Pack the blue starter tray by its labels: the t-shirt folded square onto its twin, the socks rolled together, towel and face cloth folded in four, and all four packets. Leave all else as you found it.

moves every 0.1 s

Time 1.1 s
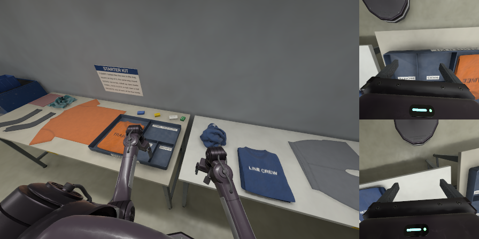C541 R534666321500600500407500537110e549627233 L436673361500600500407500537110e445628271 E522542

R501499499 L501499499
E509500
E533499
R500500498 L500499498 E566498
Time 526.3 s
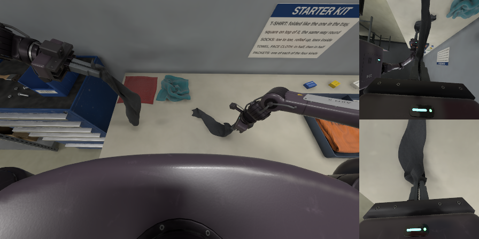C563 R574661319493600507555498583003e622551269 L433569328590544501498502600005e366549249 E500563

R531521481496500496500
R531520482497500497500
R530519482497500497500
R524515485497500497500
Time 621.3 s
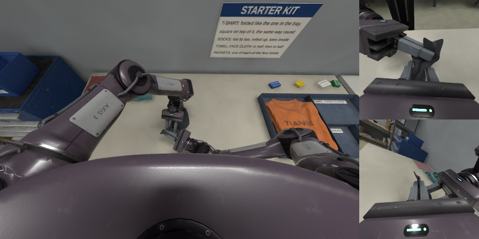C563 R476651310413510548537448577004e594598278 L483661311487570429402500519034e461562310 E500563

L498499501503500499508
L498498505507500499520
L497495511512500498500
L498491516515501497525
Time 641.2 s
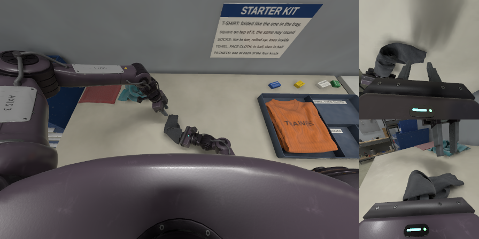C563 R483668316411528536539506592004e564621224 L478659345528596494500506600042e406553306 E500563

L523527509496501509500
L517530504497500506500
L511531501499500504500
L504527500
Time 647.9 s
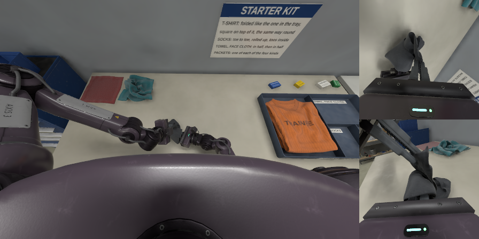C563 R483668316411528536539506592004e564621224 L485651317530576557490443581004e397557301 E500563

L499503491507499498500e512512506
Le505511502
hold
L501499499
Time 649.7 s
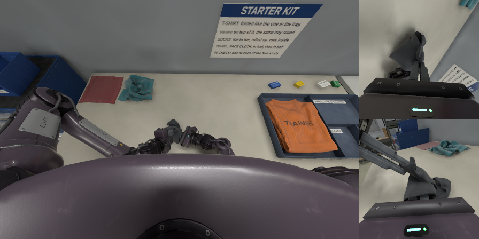C563 R484668316411528536539506592004e564621224 L485654311532566568486432572004e401577297 E500563

L502508488508499498500e512539485
L502509489507500498500e507533481
L501510489506500498500e502528480
L501508491505500498500e500521483
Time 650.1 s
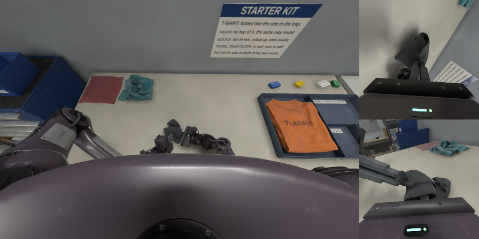C563 R483668316411528536539506592004e564621224 L486658306533558574483426565004e404591290 E500563

L501506494504500498500e499513487
hold
hold
L500500499
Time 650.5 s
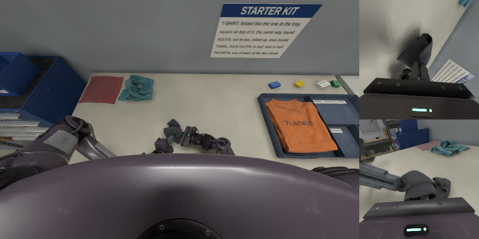C563 R483668316411528536539506592004e564621224 L486660305534555576482424562004e404595287 E500563

hold
hold
hold
hold
L501499499
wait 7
L500508499499500499500e494501495
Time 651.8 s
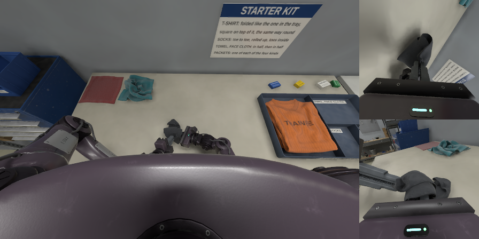C563 R483668316411528536539506592004e564621224 L486660305534555576482424562004e404595286 E500563

L499515498497501499508e488500491
L499514498497502498500e488498492
L499509497497502498519e489497493
L496501492e488500488
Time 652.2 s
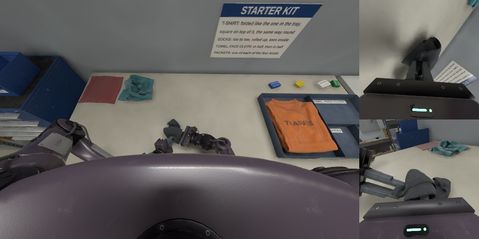C563 R483668316411528536539506592004e564621224 L486666304537557574481427566022e400595283 E500563

L494493486499500500505e486501483
L492485486497500501500e481496483
L492481490494501501500e475486486
L493479498490502501500e468474487
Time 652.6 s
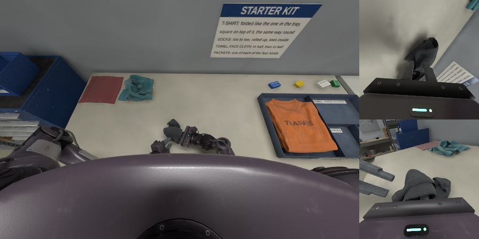C563 R483668316411528536539506592004e564621224 L482660299537561570482431570027e391593276 E500563

L494477503487503502505e464464486
L494479505487503502500
L497482505489502501500
L498486505489502501500
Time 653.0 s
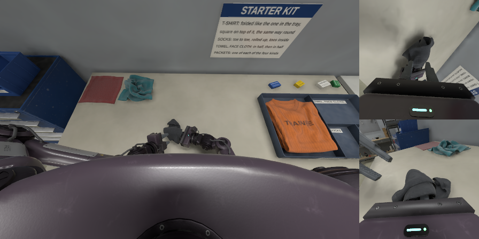C563 R484668316411528536539506592004e564621224 L480651302538573556486444582032e379577271 E500563

L498490505489502502500
L498493505490502502500
L498496506490502502504e503485515
L498499509488502503500
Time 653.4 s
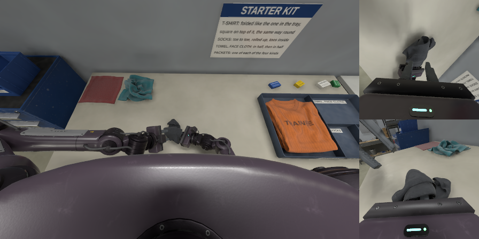C563 R483668316411528536539506592004e564621224 L479648305538582544490457590032e376568274 E500563

L499501513487502504500
L500502516486502504500
L501502518486502504500
L503502520487502504500
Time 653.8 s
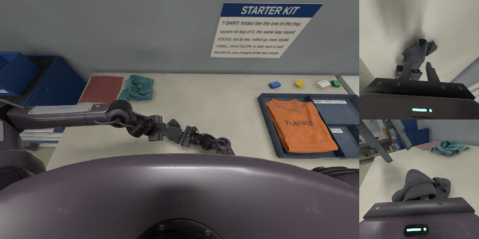C563 R483668316411528536539506592004e564621224 L479648312535590526494475597036e382565284 E500563

L504503522487502503500
L505505525487502503500
L506506525488502503504
L507504521491502502500
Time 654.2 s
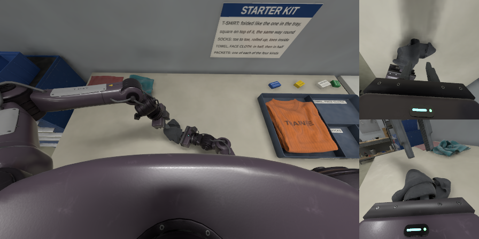C563 R483668316411528536539506592004e564621224 L480650321531595509497492600036e392565295 E500563

L505503515494501502500
L502502507497500501500
hold
hold
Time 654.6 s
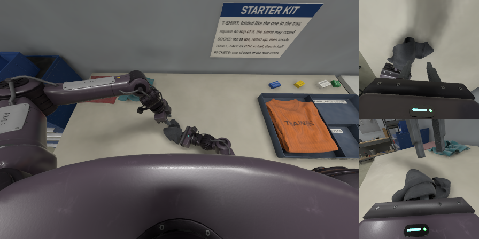C563 R483668316411528536539506592004e564621223 L482652327530595500498500600040e396565298 E500563

hold
hold
hold
hold
L501500499
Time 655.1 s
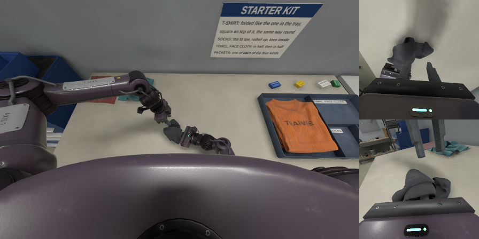C563 R483668316411528536539506592004e564621224 L482652327530595501498500600040e396565298 E500563

L501504501500500502500e508498506
L502509504500500504491
L503515506500500506500
L503520507500500508487
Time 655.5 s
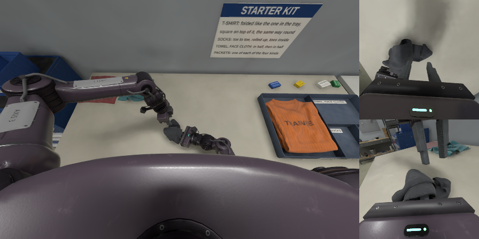C563 R483668316411528536539506592004e564621224 L483656329525597500498500600040e401565301 E500563

L503522505500500508500
L502522503500500507500
L502522501
L501522500
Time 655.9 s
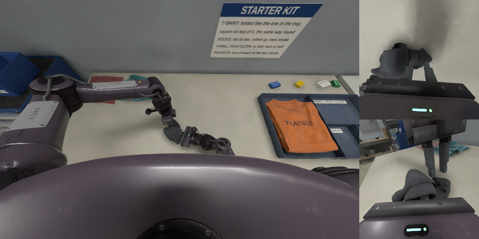C563 R483668316411528536539506592004e564621223 L483667331515599500498500600027e409569305 E500563

L500522500501500500500
L500522500
L501518500
L501513499
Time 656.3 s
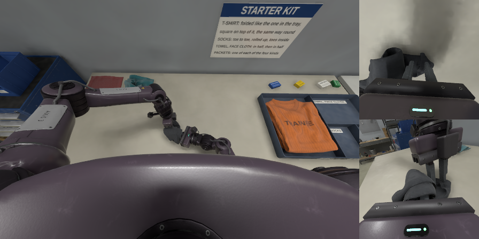C563 R483668316411528536539506592004e564621223 L484675331515599500499500600027e412574304 E500563

L500506499
hold
hold
hold
L500498499
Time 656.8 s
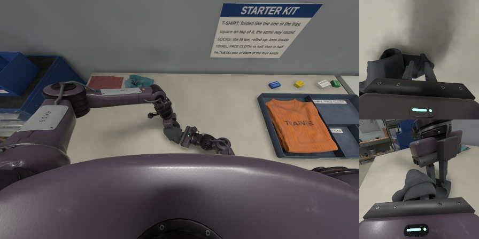C563 R483668316411528536539506592004e564621224 L484677332515599501499499600027e412575304 E500563

L500495499500500501505
L500494499
L500495500500500500509e501495502
L500499501
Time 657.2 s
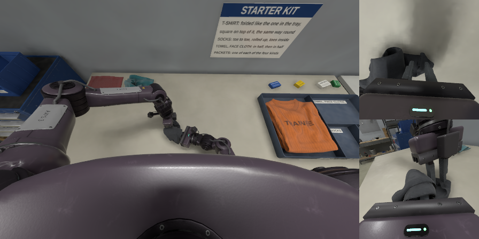C563 R483668316411528536539506592004e564621224 L484675331515599501499499600034e412574305 E500563

L500503501
L500505500
L500505500
hold
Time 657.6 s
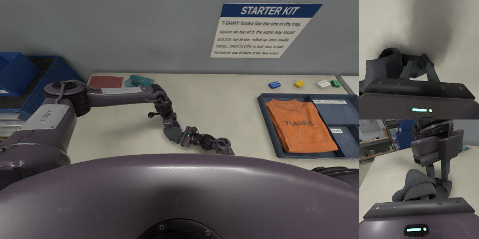C563 R483668316411528536539506592004e564621224 L484677332515599501499500600036e413574305 E500563

hold
L499501503500500500496
L499501507
L500501509499500500496
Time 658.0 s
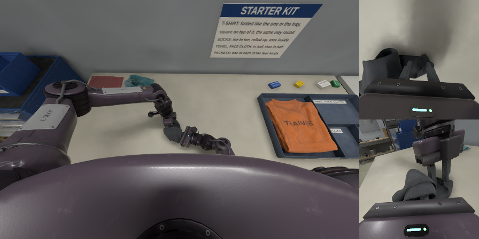C563 R483668316411528536539506592004e564621224 L484677334515599501499499600036e414574305 E500563

L500501507
L500501504500500500496
hold
L499501499500500500496
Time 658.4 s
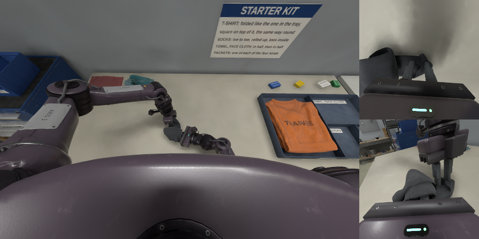C563 R483668316411528536539506592004e564621224 L484677336515599500499500600028e415574306 E500563

hold
L500501498500500500496
hold
L500501498500500500496
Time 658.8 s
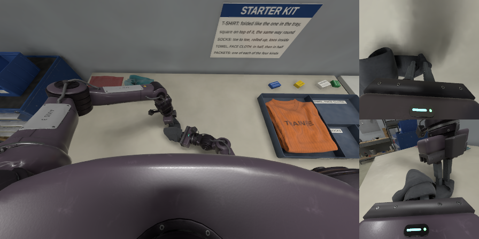C563 R483668316411528536539506592004e564621224 L484677336515599501499499600020e415574305 E500563

hold
L499501498499500500496
hold
L500501498500500500497
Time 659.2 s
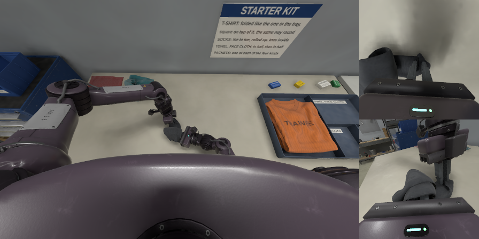C563 R483668316411528536539506592004e564621224 L484677336515599500498500600012e415574306 E500563

hold
L500501497500500500497
hold
L500501498500500500497
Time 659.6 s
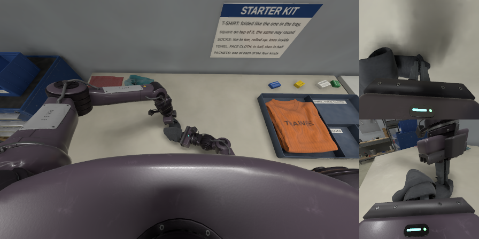C563 R483668316411528536539506592004e564621224 L484677336515599501498499600005e415574305 E500563

hold
hold
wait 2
L500497501499500499505
L500492503
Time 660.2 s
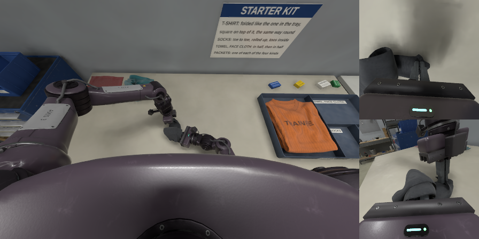C563 R483668316411528536539506592004e564621224 L484676337516599500498500600003e414574305 E500563

L500485504500501498500
L500480504501501497500
L499479502502500497500
L500480499503499498500
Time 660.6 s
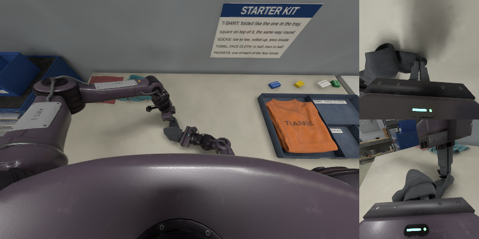C563 R483668316411528536539506592004e564621223 L484668338519598502499498600003e411571305 E500563

L500479496505499498500
L500480492507499499500e485490496
L500481490508499499500
L501483488508499499500
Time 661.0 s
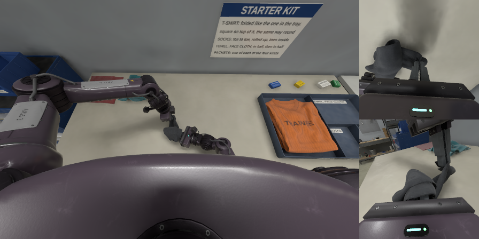C563 R483668316411528536539506592004e564621223 L484659335521597513497487599003e404567303 E500563

L500485487509500498500
L500486486510500497500
L500487485510499497500
L501489483510499497500
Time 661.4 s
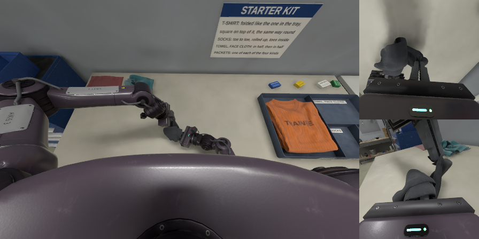C563 R483668316411528536539506592004e564621224 L484653329525593527495473596003e397566299 E500563

L501492485508499497500
L501495489506499498500
L500497494
hold
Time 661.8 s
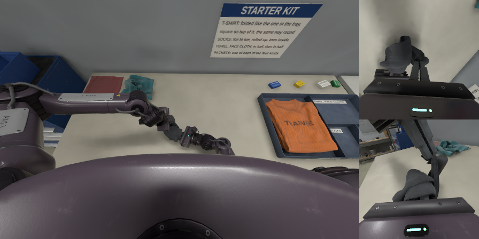C563 R483668316411528536539506592004e564621224 L484652325526590534494466594003e393566295 E500563

hold
hold
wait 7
L500499499501500500500
hold
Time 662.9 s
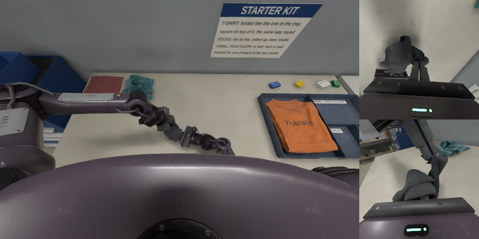C563 R483668316411528536539506592004e564621224 L484652325526590534494466594003e393566295 E500563

hold
hold
L501500499
hold
hold
L500499499
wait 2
L501498496502500499500
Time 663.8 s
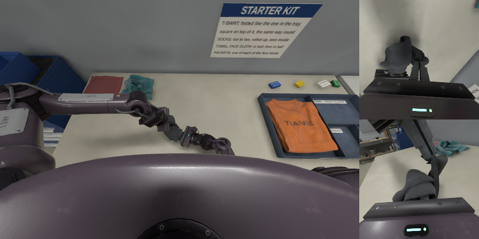C563 R483668316411528536539506592004e564621224 L484652325526590535494466594003e393567295 E500563

L501498493505500499500
L501498489508499499500
L501497486509499498500
L501498486510499497500e491501490
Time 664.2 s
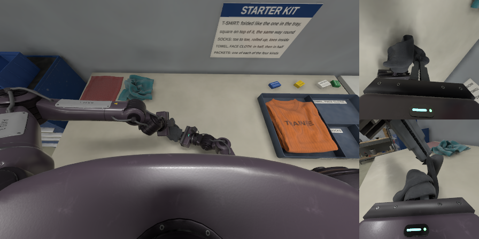C563 R483668316411528536539506592004e564621224 L484651321528586544492457590003e390568292 E500563

L502499486511499497500
L502499486511500498500
L502499486510500498500
L502499488509499497500
